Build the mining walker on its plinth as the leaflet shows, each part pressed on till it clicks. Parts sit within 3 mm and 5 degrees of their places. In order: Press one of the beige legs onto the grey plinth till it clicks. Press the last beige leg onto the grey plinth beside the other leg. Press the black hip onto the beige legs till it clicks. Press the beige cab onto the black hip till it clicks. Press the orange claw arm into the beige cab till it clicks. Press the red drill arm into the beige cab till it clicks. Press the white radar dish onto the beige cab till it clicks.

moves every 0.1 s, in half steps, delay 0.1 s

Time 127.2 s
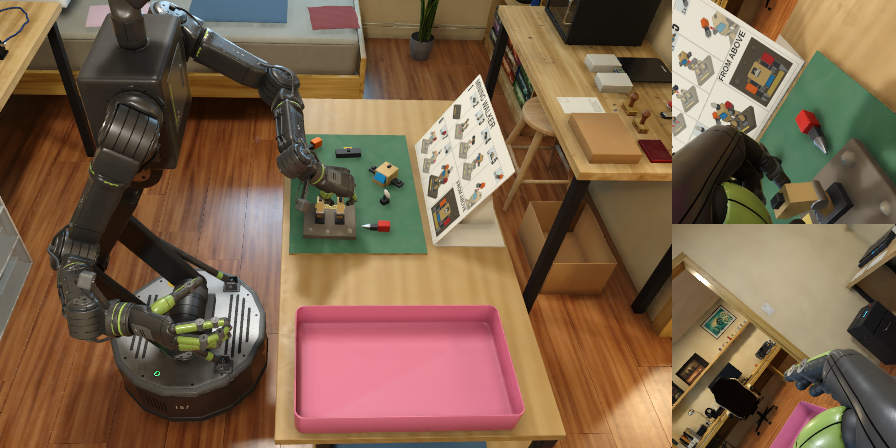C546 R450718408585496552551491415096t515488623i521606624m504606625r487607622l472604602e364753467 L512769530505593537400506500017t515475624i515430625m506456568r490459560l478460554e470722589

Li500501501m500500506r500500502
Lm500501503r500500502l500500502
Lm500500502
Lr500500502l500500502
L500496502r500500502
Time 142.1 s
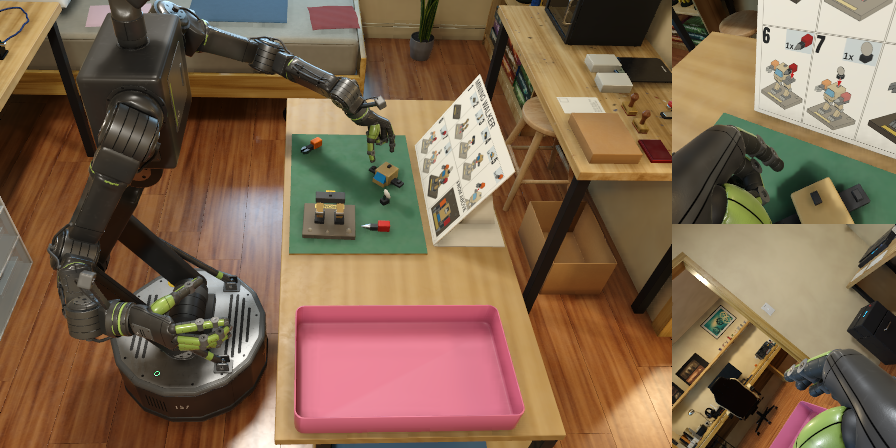C546 R450718408585496552551491415096t515488623i521606624m504606625r487607622l472604602e365753467 L543770584520590461434483427051t515499624i515408625m506457575r490460566l479461559e457726633

hold
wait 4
L504506492
L509516484
L513526478
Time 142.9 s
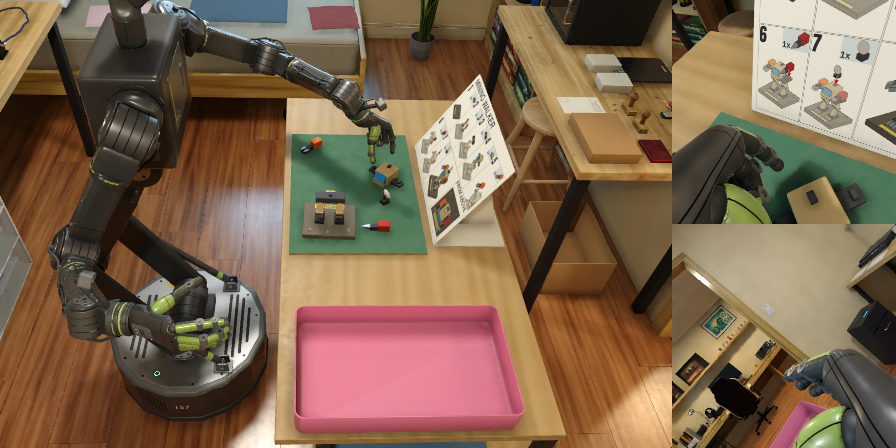C546 R450718408585496552551491415096t515488623i521606624m504606625r487607622l472604602e365753467 L544771582520590461434483427051t515499624i515408625m506457575r490460566l479461559e458727632

L515532476
L511532484
L504528492t500498500i500502500
L500520498t500489501i500510501m500500499r500500499l500499499
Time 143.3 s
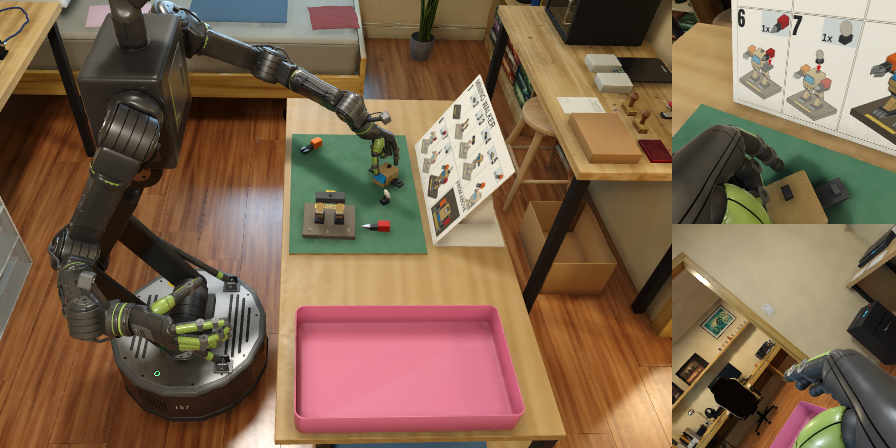C546 R450718408585496552551491415096t515488623i521606624m504606625r487607622l472604602e365753467 L547779578519590461434483427051t515499624i515408625m506457575r490460566l479461559e459729626

L498512502t500496500i500504500l500499500
Lt500488500i500512500m500500498r500500498l500500499
L498500502t500502500i500498500m500500501r500500501l500500501
Lt500497500i500504500m500500501r500500501
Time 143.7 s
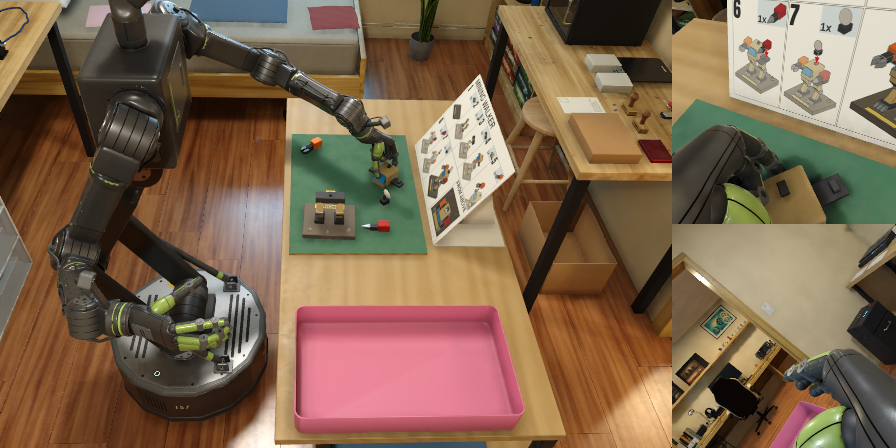C546 R450718408585496552551491415096t515488623i521606624m504606625r487607622l472604602e365753467 L547781578520590461434483427039t515490625i515417626m506457574r490460566l478461559e459730625

Lt500495500i500506500
Lt501481498i502520497m500500497r500500498l501500498
Lt502470494i503530493r500500497
Lt502467493i503532492m500500497r500500497l501500497
Lt502465492i503533491m500500497r500500497l501500497
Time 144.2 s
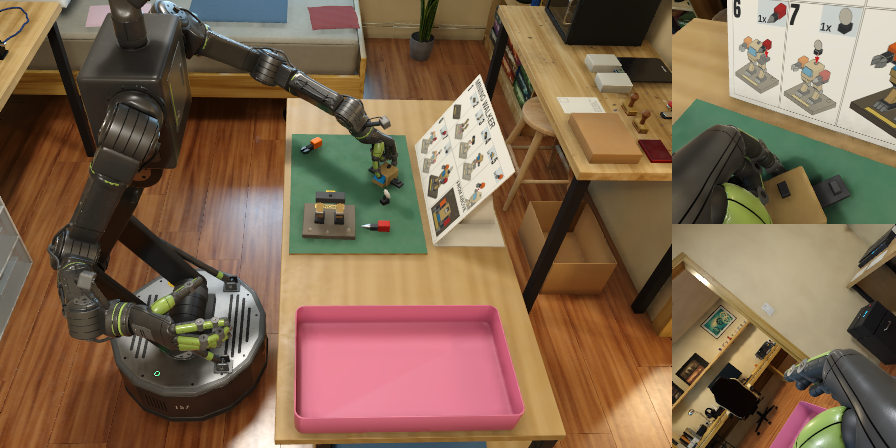C546 R450718408585496552551491415096t515488623i521606624m504606625r487607622l472604602e365753467 L547781578520590461434483427033t515487624i516421625m506456572r490460564l479461558e459730625

Lm500500497r500500497
Lt503466491m500500497r500500497l500500498
Lm500500497r500500497l500500498
hold
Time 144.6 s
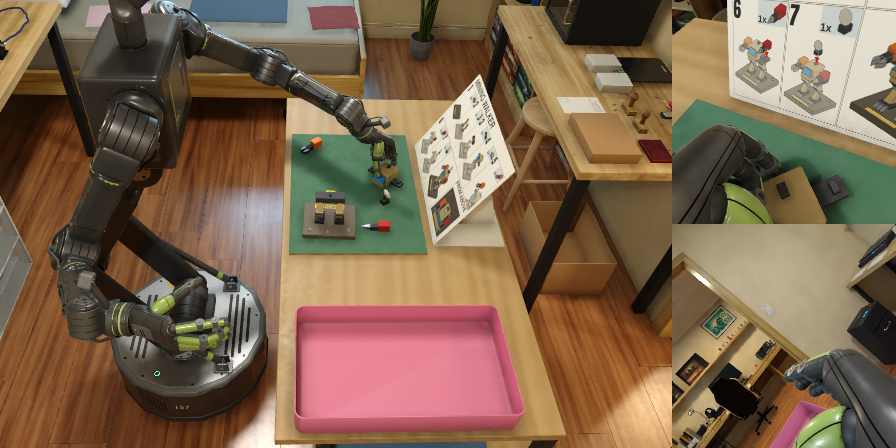C546 R450718408585496552551491415096t515488623i521606624m504606625r487607622l472604602e365753467 L547781578520590461434483427032t515486625i514422625m506456568r490460561l479461555e459730625

Lm500500497r500499497l500499498
L500490502500502500500
L500474502500506500500
L500458502500514500500t502466492m500499498r499499499l500499499
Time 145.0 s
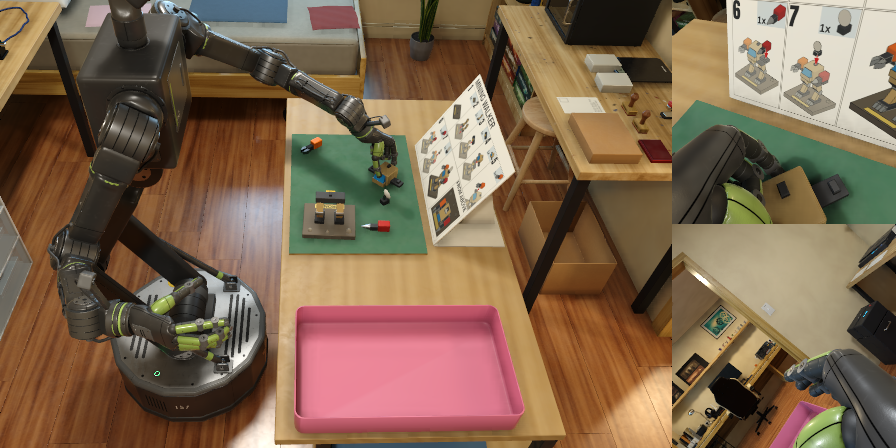C546 R450718408585496552551491415096t515488623i521606624m504606625r487607622l472604602e365753467 L547779578519590461433483428032t516486624i514421625m506456565r491459557l479460552e459729626

L500452502500524500500e505474526
L502448502498530500500e505470528
L500446502498534500500r500499499l500499499e503470528
L500446500500536498500
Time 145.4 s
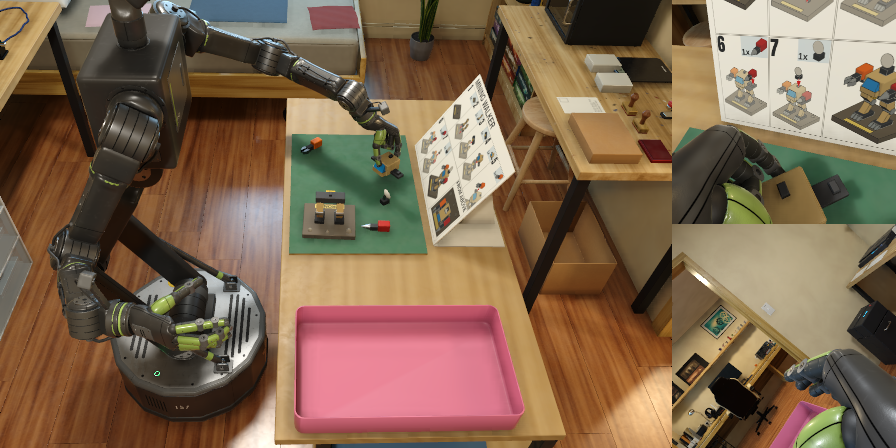C546 R450718408585496552551491415096t515488623i521606624m504606625r487607622l472604602e365753467 L547770578511590458421483441033t515486624i514421625m506455563r490459557l478459552e460725630

L496450496500536500500
L494454494500536500500
L492456490500538500500
L490460490500538500500
